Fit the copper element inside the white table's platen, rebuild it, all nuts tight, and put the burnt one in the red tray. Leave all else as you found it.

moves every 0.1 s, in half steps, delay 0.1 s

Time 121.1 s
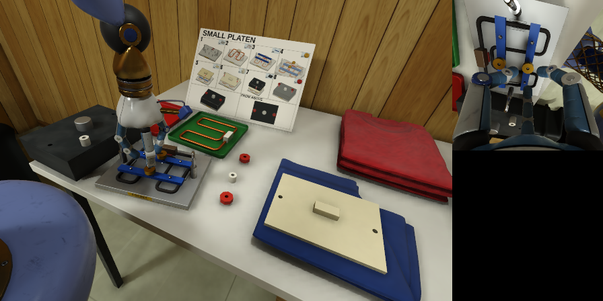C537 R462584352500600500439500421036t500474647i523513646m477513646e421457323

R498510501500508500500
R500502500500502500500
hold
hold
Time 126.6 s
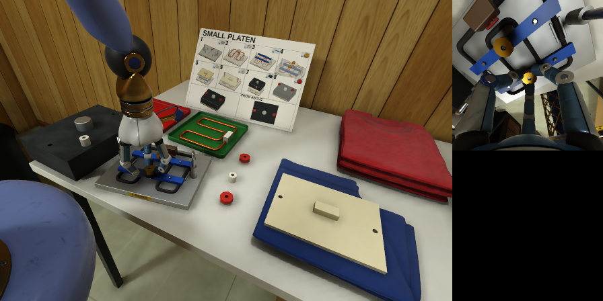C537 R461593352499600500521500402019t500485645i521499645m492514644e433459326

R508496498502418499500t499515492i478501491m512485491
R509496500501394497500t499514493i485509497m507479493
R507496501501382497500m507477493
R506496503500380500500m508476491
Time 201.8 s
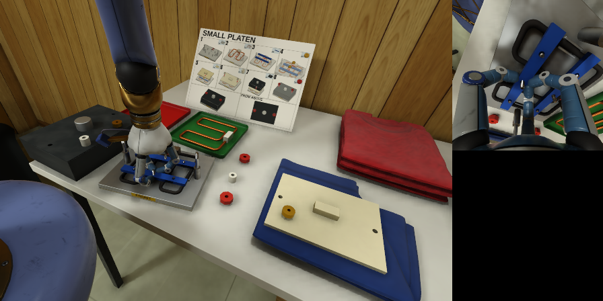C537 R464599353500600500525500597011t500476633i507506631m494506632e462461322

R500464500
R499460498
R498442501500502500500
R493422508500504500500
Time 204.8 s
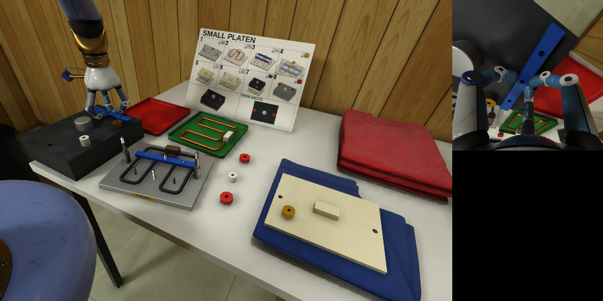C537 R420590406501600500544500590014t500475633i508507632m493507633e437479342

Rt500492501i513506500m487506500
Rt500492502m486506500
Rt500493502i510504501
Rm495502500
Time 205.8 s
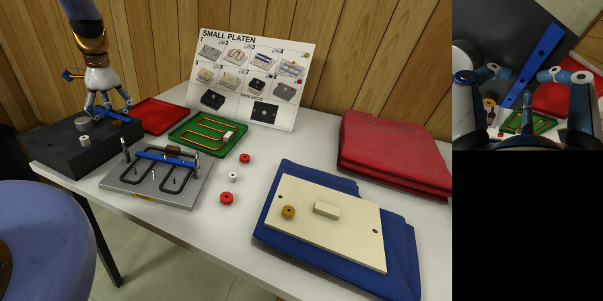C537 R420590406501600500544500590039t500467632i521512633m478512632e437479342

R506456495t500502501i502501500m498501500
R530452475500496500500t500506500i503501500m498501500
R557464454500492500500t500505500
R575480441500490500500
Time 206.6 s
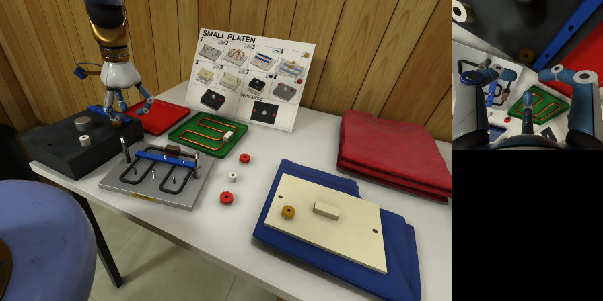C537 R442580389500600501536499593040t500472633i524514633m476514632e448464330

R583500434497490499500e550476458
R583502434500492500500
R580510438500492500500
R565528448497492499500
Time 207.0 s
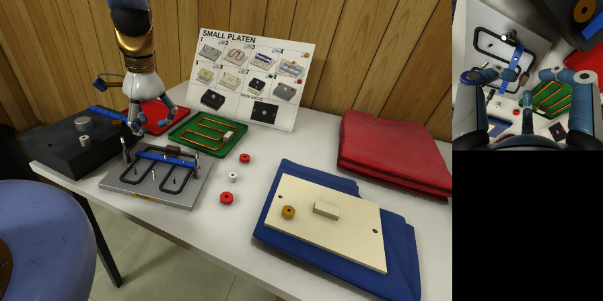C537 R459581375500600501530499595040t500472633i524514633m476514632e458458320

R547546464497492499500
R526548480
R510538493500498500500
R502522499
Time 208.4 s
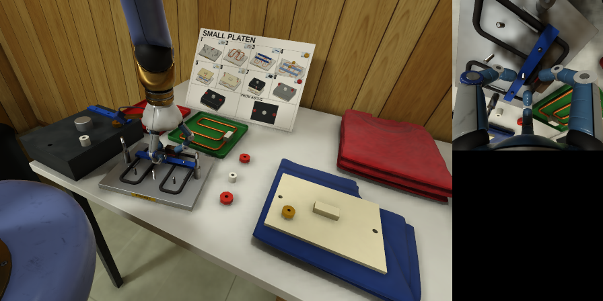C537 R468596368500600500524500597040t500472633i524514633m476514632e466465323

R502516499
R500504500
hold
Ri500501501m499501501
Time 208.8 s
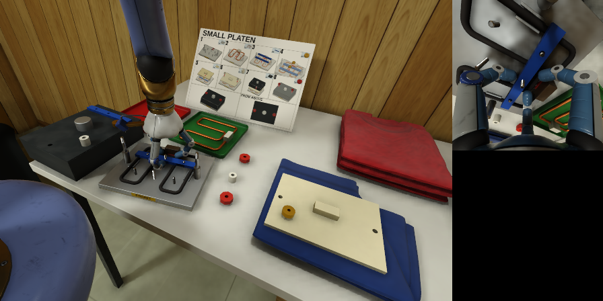C537 R468600368500600500524500597039t500472633i524513632m476513632e466467326

Rt500503500i498500501m502499501
Rt500505500i496498501m504498501
Rt500505500
Rt500504500i496498500m504498500
Rt500498499i496498500m504498500
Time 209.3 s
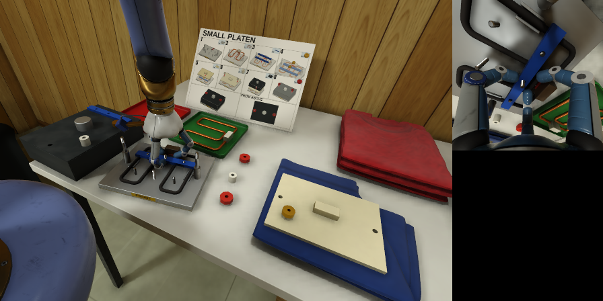C537 R468600368500600500524500597031t500476633i521512632m480512632e466467326

Rt500497499i496498500m504498500
Rt500498500i496498501m504498501
Ri496498501m504498501
Ri496498500m504498500
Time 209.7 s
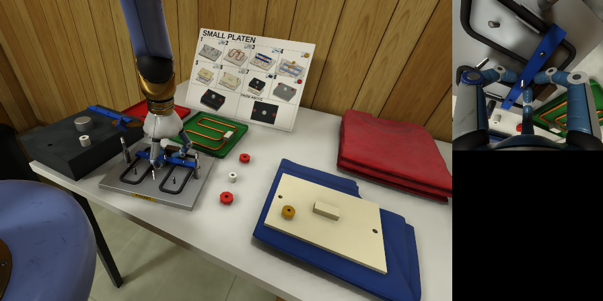C537 R468600368500600500524500597026t500474632i516510632m484509632e466467326

Ri496497500m504497500
Ri496497500m504497500
Ri496497500m504497500
Ri496497500m500499500
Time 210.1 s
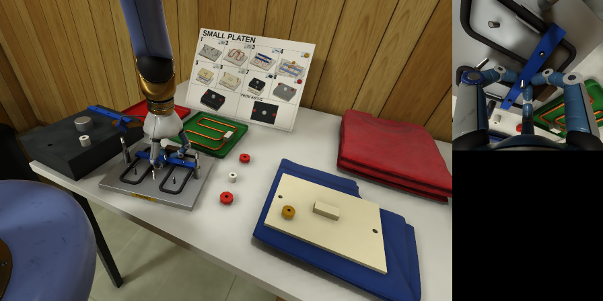C537 R468600368500600500524500597019t500475633i512507633m488507633e466467326

Ri495497500m499500500
hold
Ri495497500
Rt500503500i497497499m501499500
Rt500506499i497497497m504498498
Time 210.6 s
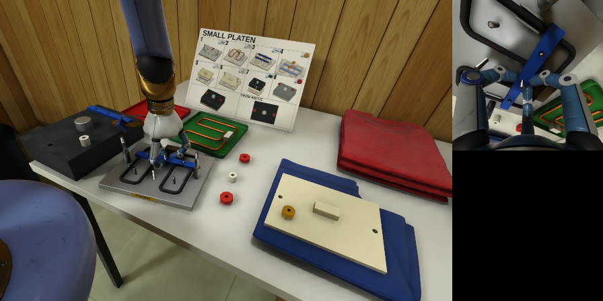C537 R468600368500600500524500597016t500474633i507506634m488507633e466467326

Rt500508497i495495494m506496496
Rt500508496i493494492m507495494
Ri494494494m505496496
hold
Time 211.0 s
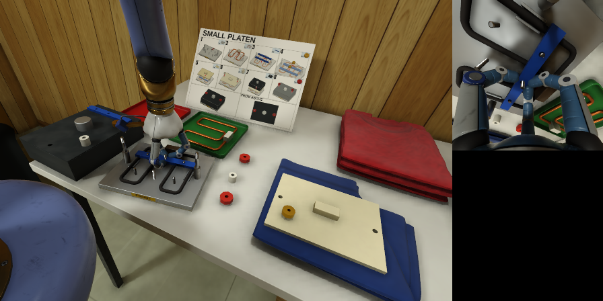C537 R468600368500600500524500597012t500477633i506506632m492506631e466467326

Rm504496497
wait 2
R500486500
R500472500
R500466500
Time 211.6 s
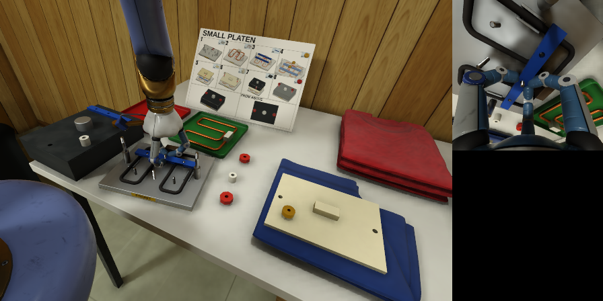C537 R468598368500600500524500597011t500477633i505506632m492506631e466467325

R500462500500494500500
R497442499499468498500
R490424498499440498500
R470414498500416500500
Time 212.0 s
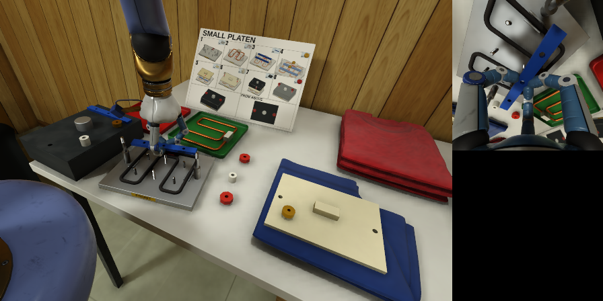C537 R468587368501600500508500600011t500477633i505506632m492506631e465461320

R446420496498402501500
R417448496497396499500
R396480495497394499500e489494497
R388496497498394501500
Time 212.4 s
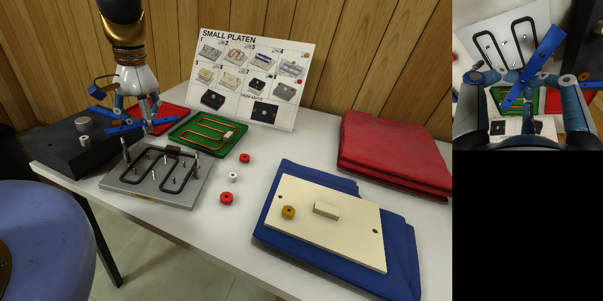C537 R454574367501600500440500580011t500477633i505506632m492506631e463453310

R387498496498394501500
R385498497500396500500
R385500497500396500500
R387500496498396501500
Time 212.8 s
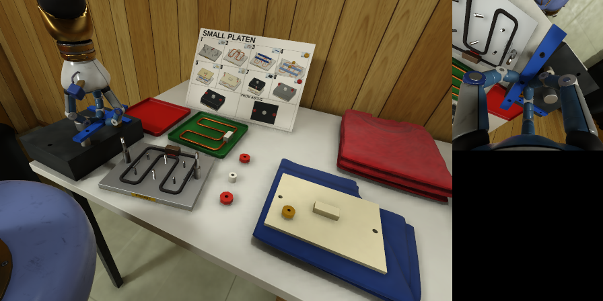C537 R429573367501600501401501514011t500477633i505506632m492506631e460454314

R389504495498396501500
R393516495501396502500
R405534495501398502500e484550560
R436554498500410500500e491560561
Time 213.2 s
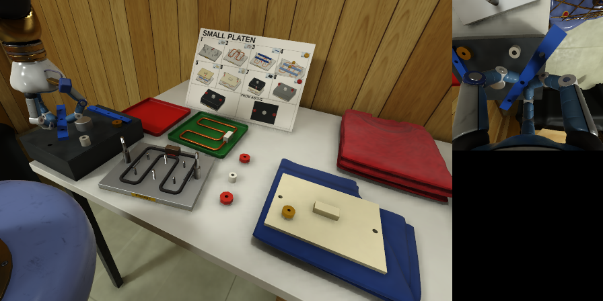C537 R406576365500600500420500439011t500477633i505506632m492506631e455460324

R468566499500426500500
R488558499501454502500
R497542499501482502500
R503522501
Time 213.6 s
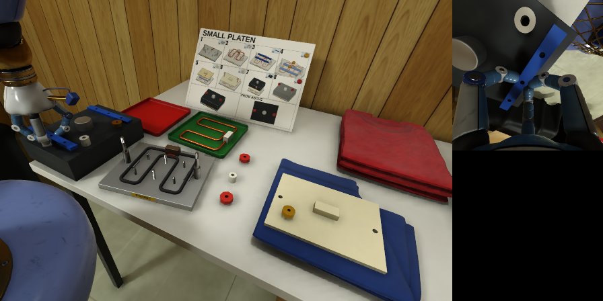C537 R399588365500600500456500410011t500477633i505506632m492506631e454472335

hold
R502502499
hold
Rt500505499i497495497m503497498
R502500499t500502499i499498499m501499499
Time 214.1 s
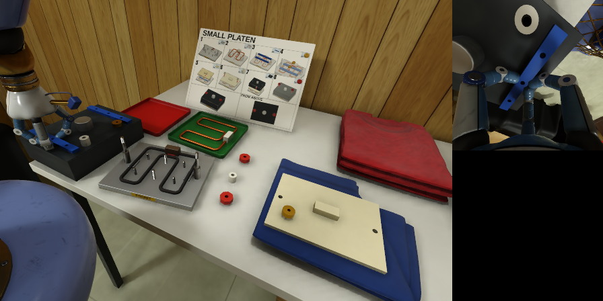C537 R399590365500600500456500410011t500477632i505506632m492506631e453473336

Rt500499500i501500500m499500500
Rt500499500i501501500m499500500
Rt500498500i502501500m498501500
Rt500498500i503501500m498501500
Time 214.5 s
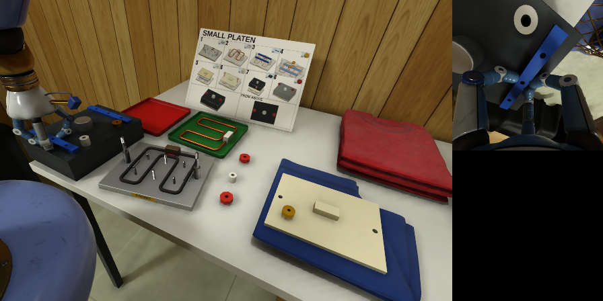C537 R399590365500600500456500410014t500476632i506507632m491507631e453473336

Rt500494500i508503500m493504500
Rt500492501i517507501m489505501
Rt500492501i518507500m490504501
Ri514505501
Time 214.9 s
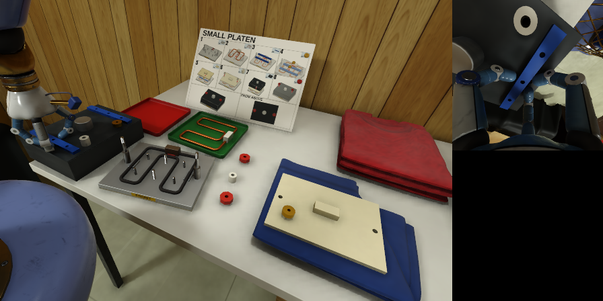C537 R399590365500600500456500410030t500470632i516511632m483511632e454473336

R500500500t500501501i504501501
R500498500t500504501i499499501
R500494500i497498501m499500501
R500488500t500503500
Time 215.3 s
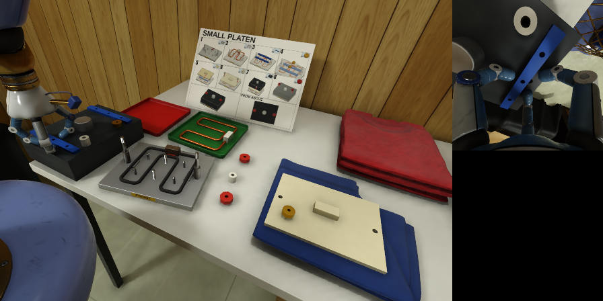C537 R399589365500600500456500410038t500470633i523514632m479512632e454473335

R500480500t500504500
R500476500t500503499i498499499m502499499
R500484500t500504498i495497497m505497497
R500492500t500501500i501500500m499500500
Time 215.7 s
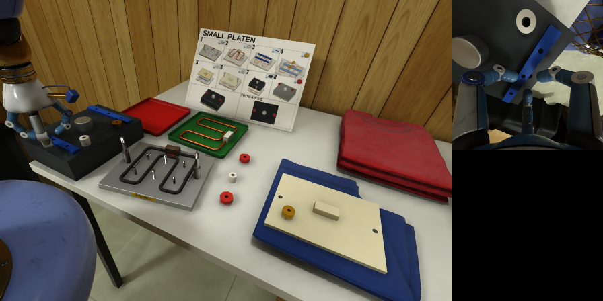C537 R399585365500600500456500410033t500474632i521512632m479512632e454471334

Ri501501501m498501501
R500498500
hold
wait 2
R504482500
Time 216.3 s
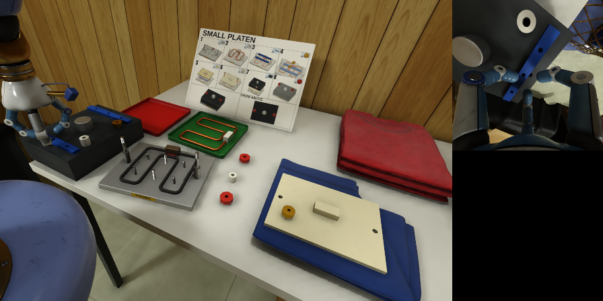C537 R399585365500600500456500410033t500475633i521512633m479512633e454470333

R513464500
R530462502
R548470506
R558482508
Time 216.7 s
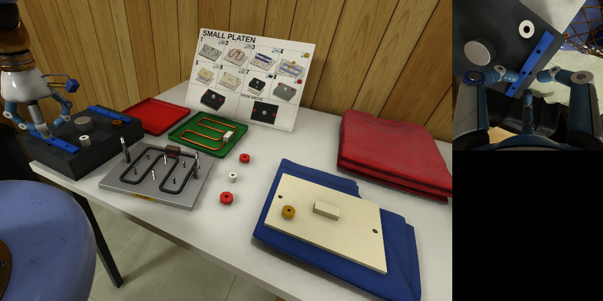C537 R402579365500600500456500410033t500475633i521512633m478512633e457467330

R560494507
R550500505
R539500505
R520500503
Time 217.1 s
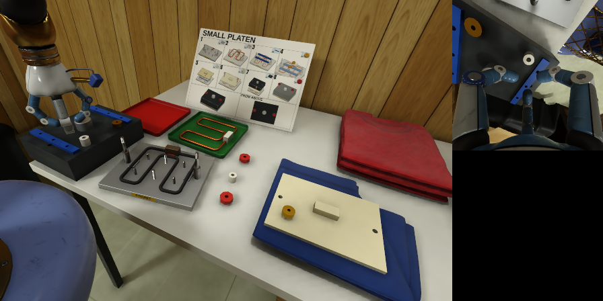C537 R414577367499600500456500410033t500475633i521512633m478512633e465465324

hold
R500500500
hold
Ri501500500
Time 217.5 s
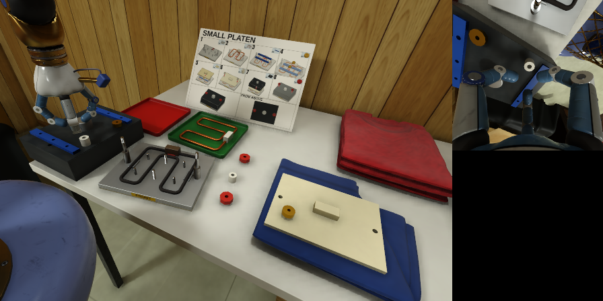C537 R417577367499600500456500410033t500475633i521512633m478512633e466465324

Rt500493506i506503506m494504506
Rt500477514i521512514m479512514
Rt500457515i534520515m466520515
Rt500454508i539523508m461522508
Rt500469501
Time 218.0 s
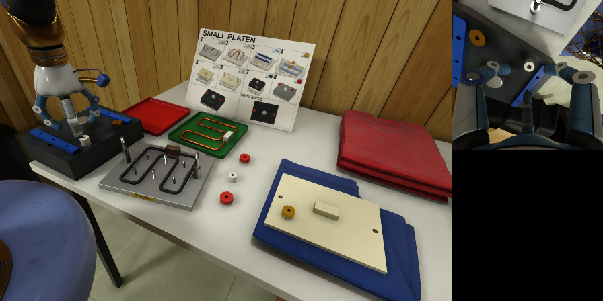C537 R417577367499600500456500410076t500453646i539523646m460523646e466465324

Rt500484498
Rt500493498i509505498m491505498
hold
Rt500497499
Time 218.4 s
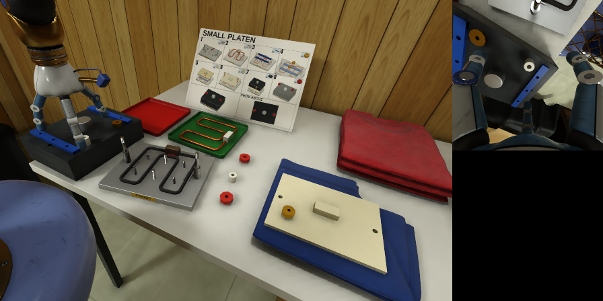C537 R417577367499600500456500410141t500420647i567539647m433538647e466465324

hold
R503498501t500506500i497498500m503499500
R514486502500498500500t500513500i492495500m508496500
R531476504500496500500t500513500i489494500m511494500
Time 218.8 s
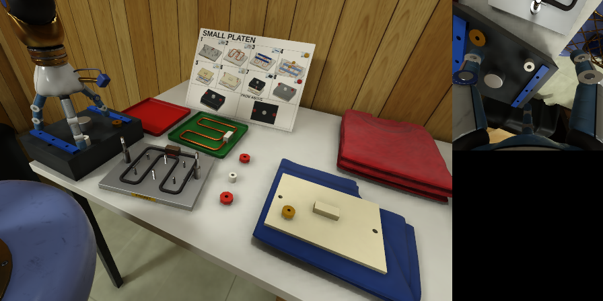C537 R417577367499600500456500410142t500418646i570541647m430540647e466465324

R565480507500494500500t500510500i490494500m510494500
R593490510499492498500t500506500i490494500m510494500e554506465
R608498513499490498500t500505500i490494500m510494500
R611500514500490500500t500504500i490494500m510494500
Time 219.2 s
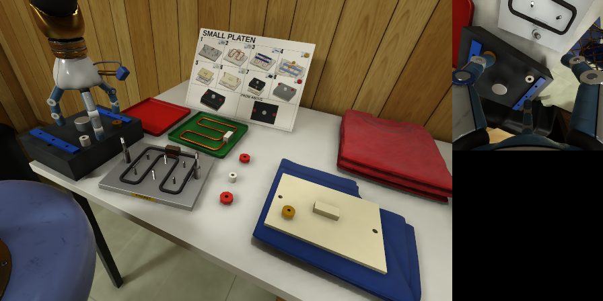C537 R430573369500600500460500408117t500433647i557533647m442533647e474464317

R610500512500490500500t500505500i490494500m510494500
R610502512499488498500t500507500i490494500m510494500
R608514513499488498500t500508500i490494500m510494500
R599530512502490499500t500509500i490494500m510494500
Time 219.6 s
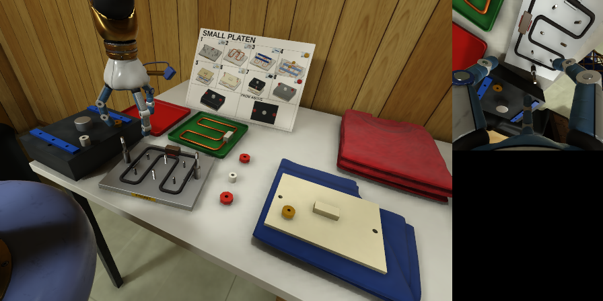C537 R453573372499600500468500405094t500440647i545526647m454526647e485468310

R570552509502492499500t500509500i490494500m510494500
R539570505499492498500t500509500i489494500m511494500
R513564504501494497500t500509500i489494500m511494500
R503544501t500512500i489494500m511494500e510528515
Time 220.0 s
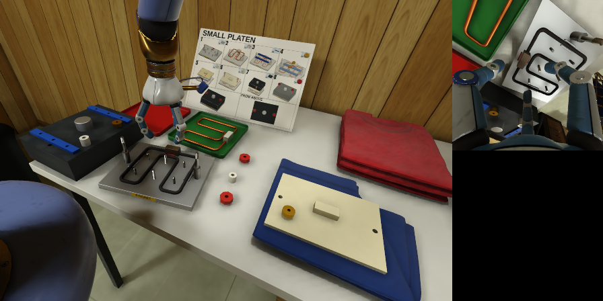C537 R469584374499600499475499403069t500451647i534519647m466519647e493476310

R499522498t500512500i495497500m505497500e506516508
R500510500t500512500i495497500m505497500e500506504
R498504501500500500500t500512500
Rt500502499i495497498m505497498
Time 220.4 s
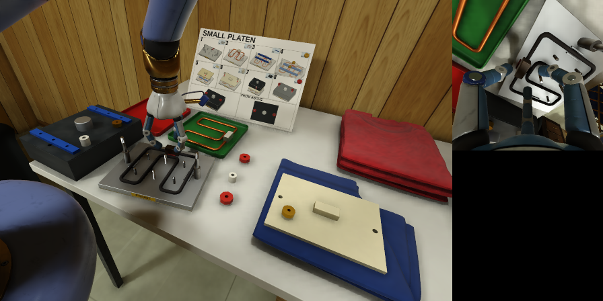C537 R470590374500600500476500403046t500465647i525514647m475514647e494480312

Rt500505498i491495497m509495497
Rt500504500i501500500m500501500
Rt500504500i498499500m502499500
Rt500506499i496498498m504498498
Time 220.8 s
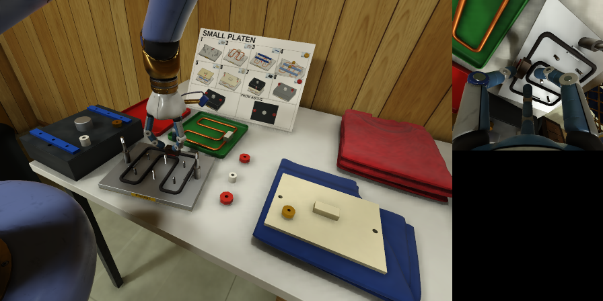C537 R470590374500600500476500403031t500472646i518510645m482511645e494480312

Rt500499501i502501501m498501501
Rt500500501i504502501m496502501
Rt500493501i497499500m502498500
Ri497499501m502498501
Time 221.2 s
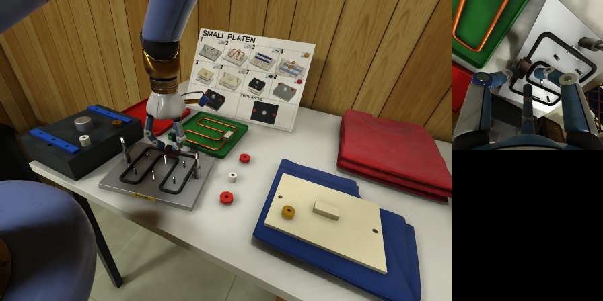C537 R470590374500600500476500403032t500474647i520511646m480512646e494480312

Rt500495500i497499501
Ri498498501m503499501
Ri498498500
Ri497498500m503499500
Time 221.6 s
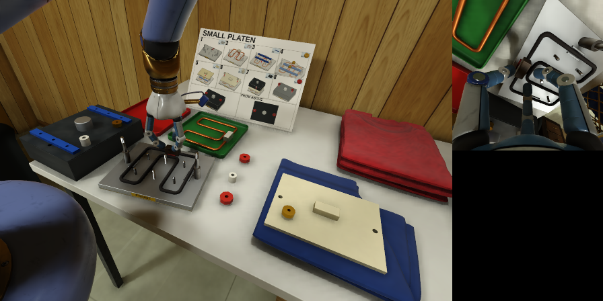C537 R470590374500600500476500403031t500468647i517510647m483510647e494480312

Ri497498500m503498500
Ri498499500
hold
hold
R500512500
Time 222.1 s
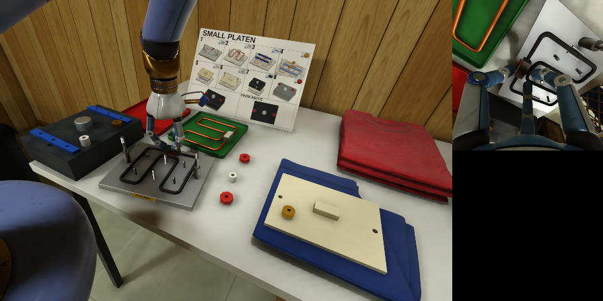C537 R470590374500600500476500403026t500468647i514508647m487508647e494480312

R498524501
R498528501
R500524500
R499514498
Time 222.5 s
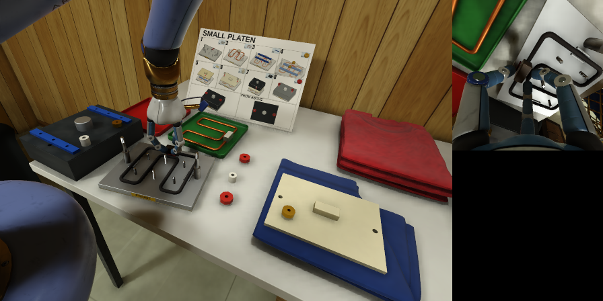C537 R469595374500600500476500403026t500468647i514508647m487508647e494483314

hold
Rm499501501
Rm498502501
Rt500503500i498499500m502499500
Rt500505500i496498500m504498500
Rt500505500
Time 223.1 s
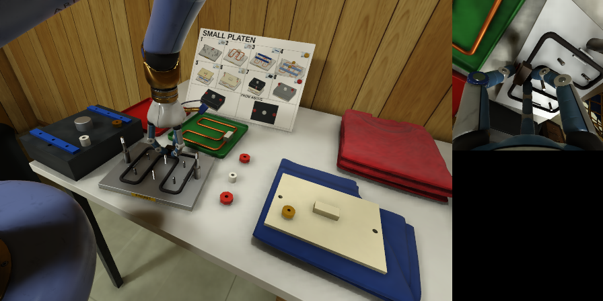C537 R469596374500600500476500403024t500469647i513507646m487507646e494483314

Rt500505500i496498501m504498501
Rt500501500i496498501m503498501
Rm503498501
Ri495498500m505497500
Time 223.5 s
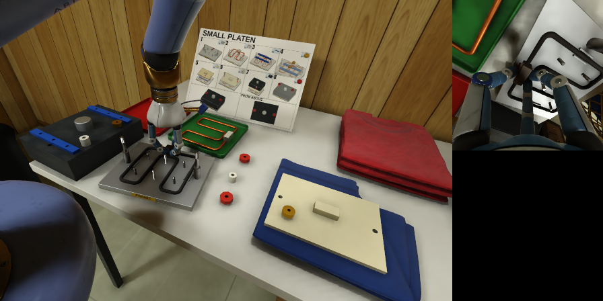C537 R469596374500600500476500403015t500473647i509505647m492505647e494483314

Rt500507498i494497497m506497497
Rt500516494i485492489m514491489
Rt500523490i477487481m523487481
Rt500523489i476486479m524486479
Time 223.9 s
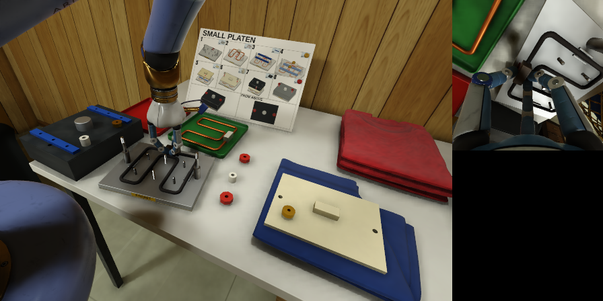C537 R469596374500600500476500403011t500474647i506504646m494503646e494483314

Ri477486481
Rm523486481
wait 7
R500478500
R500456500
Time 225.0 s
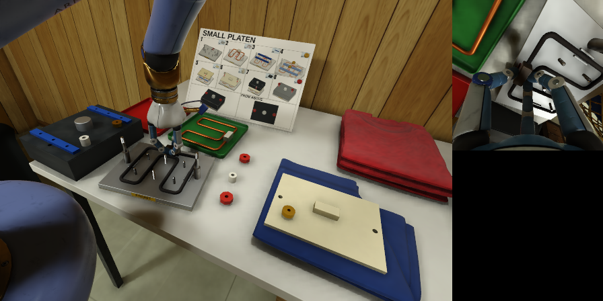C537 R469596374500600500476500403009t500475646i505503645m495503645e494483314

R501448497
R499454498i477486481
R500470500
R500486500
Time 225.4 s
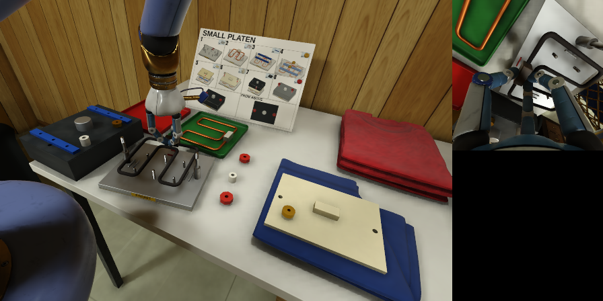C537 R469587374500600500476500403009t500476646i505504645m495504645e493478311

R500494500
R500496500
hold
hold
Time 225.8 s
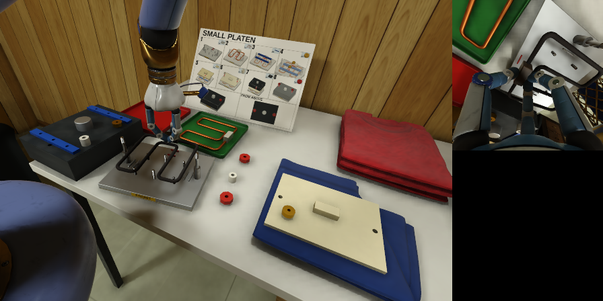C537 R469585374500600500476500403009t500476646i505504645m495504646e493477310

hold
R500472500500506500500
R500442500500522500500
R496414505500558500500
R490402512500592500500e459440483
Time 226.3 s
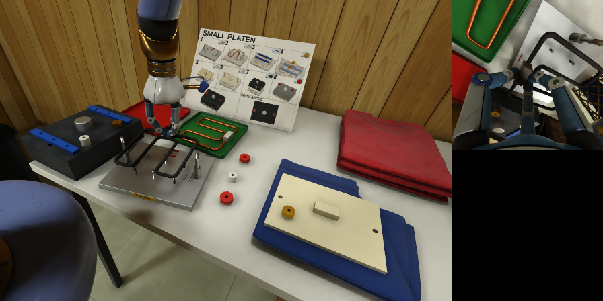C537 R469579374500600501469501405009t500476646i505504645m495504646e492473308

R478406532501608502500
R465420554501612502500
R454452576501614502500
R444482588501614502500
